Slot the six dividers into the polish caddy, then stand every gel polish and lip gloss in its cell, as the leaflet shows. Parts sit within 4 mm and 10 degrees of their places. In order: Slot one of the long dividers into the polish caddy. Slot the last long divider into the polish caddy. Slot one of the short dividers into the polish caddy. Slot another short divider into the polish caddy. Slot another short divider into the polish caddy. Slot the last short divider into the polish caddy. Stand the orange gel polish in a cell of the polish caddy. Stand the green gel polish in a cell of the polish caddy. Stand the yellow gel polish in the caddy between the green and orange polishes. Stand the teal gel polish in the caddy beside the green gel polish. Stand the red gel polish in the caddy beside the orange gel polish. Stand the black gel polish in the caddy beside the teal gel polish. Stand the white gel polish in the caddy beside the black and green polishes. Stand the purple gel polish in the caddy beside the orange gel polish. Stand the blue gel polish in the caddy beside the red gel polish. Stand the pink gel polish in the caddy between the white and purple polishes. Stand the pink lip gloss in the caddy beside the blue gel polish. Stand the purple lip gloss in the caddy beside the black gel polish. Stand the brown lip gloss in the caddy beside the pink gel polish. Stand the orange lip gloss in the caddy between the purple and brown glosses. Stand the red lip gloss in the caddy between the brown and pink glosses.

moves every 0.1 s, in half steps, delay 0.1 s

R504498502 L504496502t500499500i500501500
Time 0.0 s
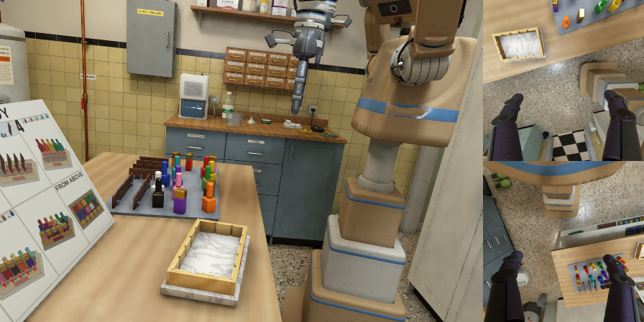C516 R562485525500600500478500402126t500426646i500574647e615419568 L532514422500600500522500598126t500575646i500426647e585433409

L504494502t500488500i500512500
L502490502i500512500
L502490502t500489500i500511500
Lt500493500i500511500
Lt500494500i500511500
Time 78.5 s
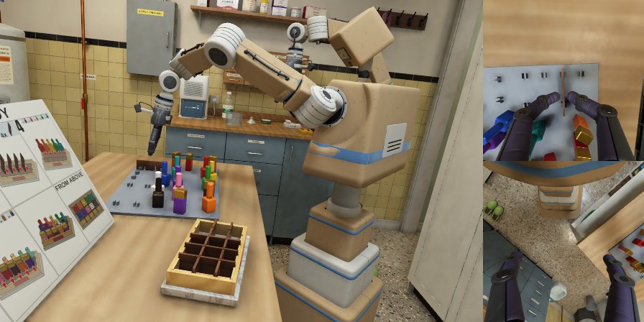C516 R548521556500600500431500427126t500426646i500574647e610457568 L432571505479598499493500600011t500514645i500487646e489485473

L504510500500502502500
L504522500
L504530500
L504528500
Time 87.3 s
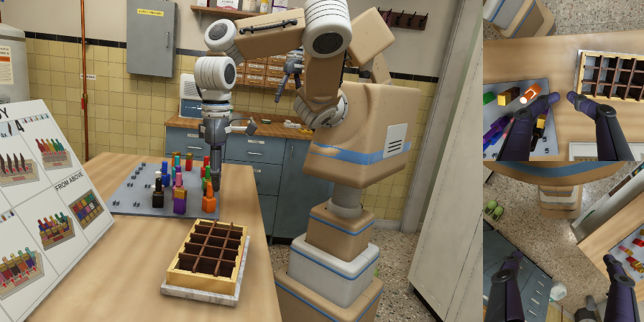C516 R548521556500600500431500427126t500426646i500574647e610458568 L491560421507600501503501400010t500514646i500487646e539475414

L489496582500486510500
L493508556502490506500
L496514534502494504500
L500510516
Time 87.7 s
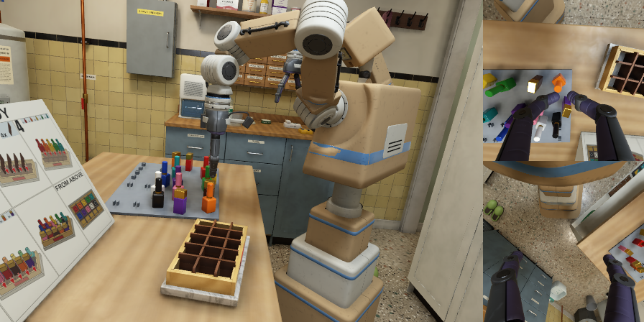C516 R548521556500600500431500427126t500426646i500574647e610458568 L488560436501600500512500401011t500514646i500486646e536476414

hold
hold
hold
L502508500500512502500t500506500i500494500
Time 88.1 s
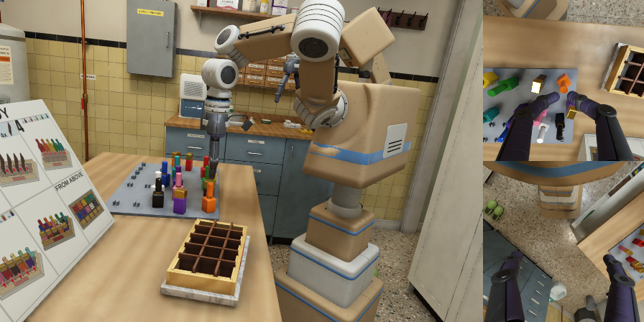C516 R548521556500600500431500427126t500426646i500574647e610458568 L488562437500600500512500401011t500514646i500486646e535477414

L502516498500526502500t500507500i500493500
L502522498500532500500
L502520498500530500500
L502518500500520500500
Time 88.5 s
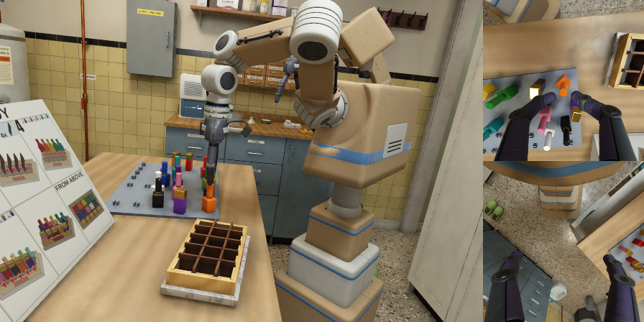C516 R548521556500600500431500427126t500426646i500574647e610458568 L488565437500600500495500400024t500521646i500480646e535478413

L504516500
L502512500
L502508500
hold
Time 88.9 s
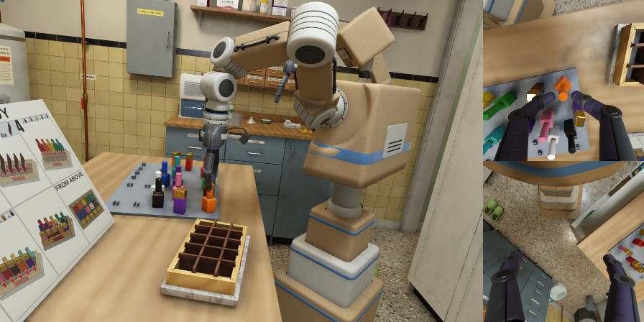C516 R548521556500600500431500427126t500426646i500574647e610458568 L488569437500600500489500401025t500521646i500479646e533480412

L504500502
hold
hold
Lt500495500i500504500
L502498500
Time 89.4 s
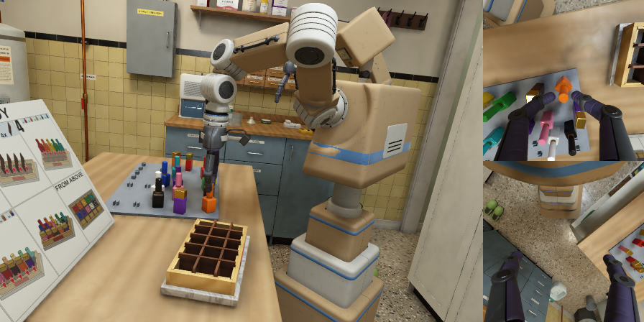C516 R548521556500600500431500427126t500426646i500574647e610458568 L488570437500600500489500401025t500521646i500479646e533480412

L502500500t500495500i500504500
Lt500495500i500504500
Lt500495500i500504500
L504492500t500495500i500504500
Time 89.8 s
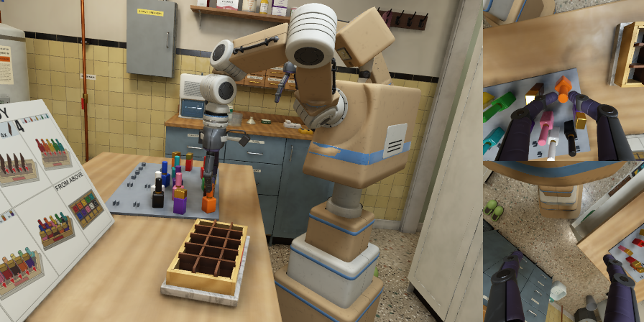C516 R548521556500600500431500427126t500426646i500574647e610458568 L488570437500600500489500401014t500514646i500484646e533480412

L504480494500498502500t500497498i500505498
L502466484500494502500t500491496i500515494
L499458458500486500500t500486493i500523489
L499458430500476500500t500485493i500523489
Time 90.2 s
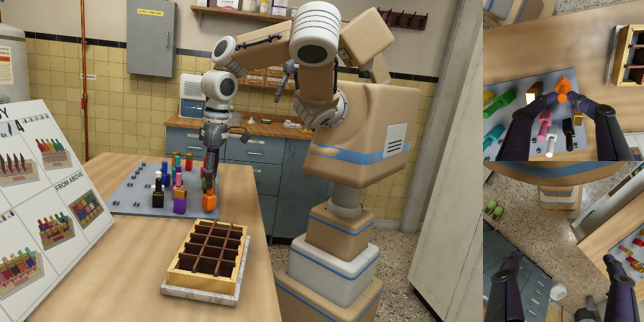C516 R548521556500600500431500427126t500426646i500574647e610458568 L488567435499600500491500400012t500513646i500485646e535479412

L499462408500468500500t500484492i500523489
L499466396500462500500t500486494i500519491
L499470392498462500500t500488495i500517493
L499472390498460500500t500487494i500520491
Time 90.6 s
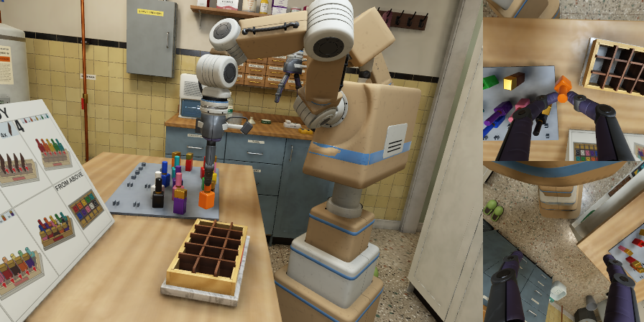C516 R548521556500600500431500427126t500426646i500574647e610458568 L487560418500600501512501401010t500512645i500486646e541476413

L499476390498460500500t500485493i500522490
L497480390498460500500t500484493i500523489
L497484390498462500500e452500517
L499488396496464500500e442506515
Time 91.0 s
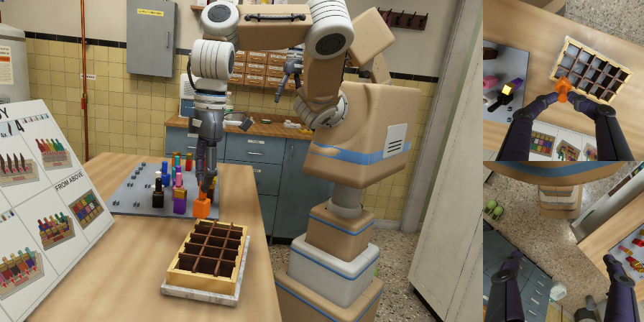C516 R548521556500600500431500427126t500426646i500574647e610458568 L486555393499600502543502410010t500512646i500486646e535475415

L499494412496470500500e444518509
L499502428496474500500
L501514456498484500500
L502522480
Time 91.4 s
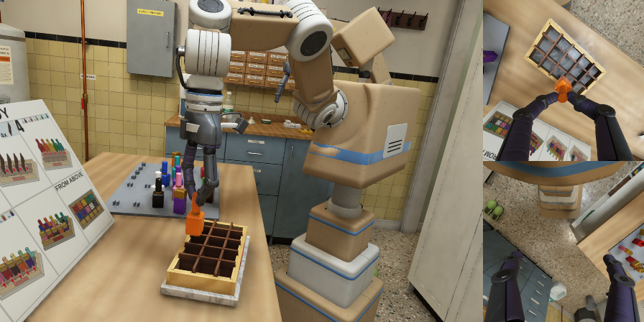C516 R548521556500600500431500427126t500426646i500574647e610457568 L486555375500600500560500420010t500512646i500486646e526479416

L502514496498498500500t500487494i500520491
Lt500492497i500513495
Lt500494497i500510496
hold
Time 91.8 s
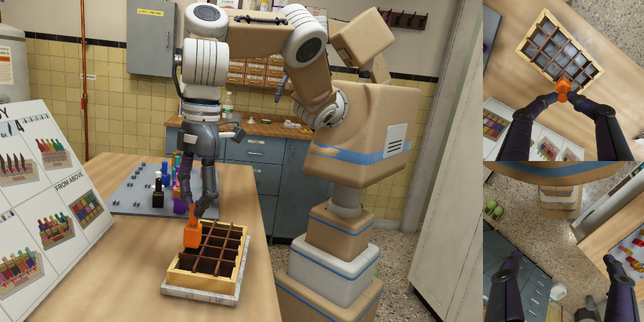C516 R548521556500600500431500427126t500426646i500574647e610457568 L486557374500600500561500421010t500513646i500485646e526480415

Lt500493497
hold
L504498502
L504500502
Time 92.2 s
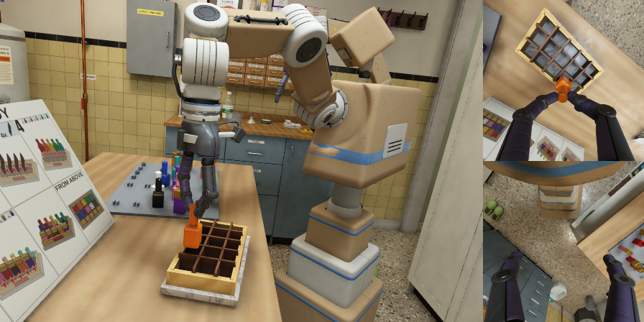C516 R548521556500600500431500427126t500426646i500574647e610457568 L486558374500600500561500421011t500513646i500485646e526480415

hold
hold
hold
L504498500500502500500
L502498500502506500500
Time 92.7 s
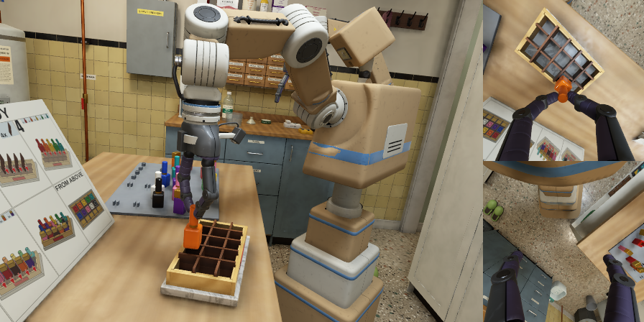C516 R548521556500600500431500427126t500426646i500574647e610457568 L486558374500600500561500421011t500513646i500485646e526481415

L502502500502508500500
L502506500
L502510500
L504510500
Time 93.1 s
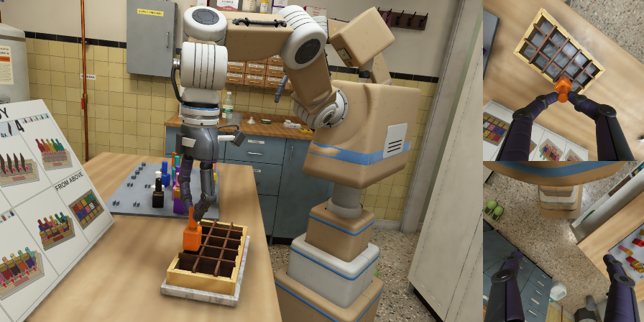C516 R548521556500600500431500427126t500426646i500574647e610457568 L485559374500600501558500419011t500513646i500485646e526482415

L506508500
L506506502
L504506502
L504508502
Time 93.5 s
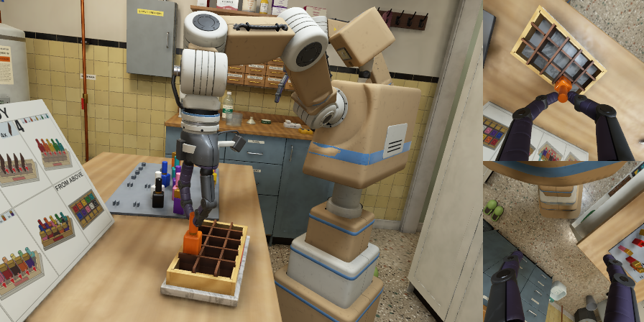C516 R548521556500600500431500427126t500426646i500574647e610457568 L486562374500600501558500419011t500513646i500485646e526482414

L502510500
L502510500
L504508500
L504508502
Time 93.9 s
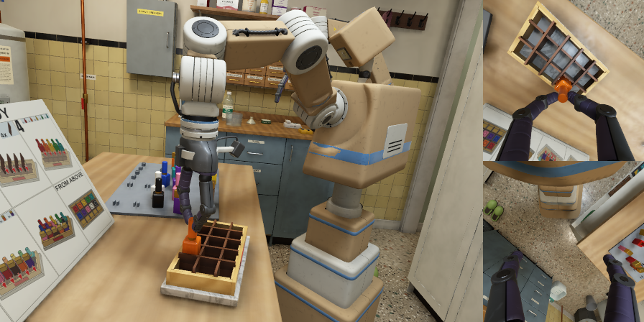C516 R548521556500600500431500427126t500426646i500574647e610457568 L485564374500600501558500419011t500513646i500485646e527484413

L504508502
L504510502
L504508500
L502508500
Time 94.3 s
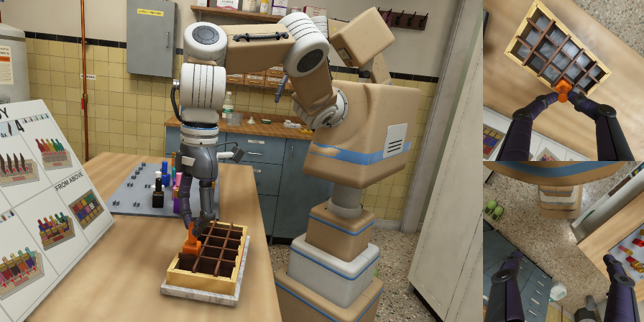C516 R548521556500600500431500427126t500426646i500574647e610457568 L486567374500600501558500419011t500513646i500485646e527485412

L502508502
L504506502
hold
Lt500492497i500512496
